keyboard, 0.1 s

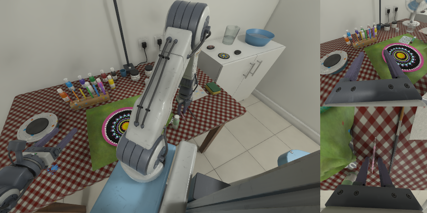R 129 615 473, 0 100 0, 94 0 33, 26. L -369 441 246, 1 36 93, 100 0 -1, 60. Camera 631, 0 76 64, 100 0 0

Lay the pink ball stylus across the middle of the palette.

-
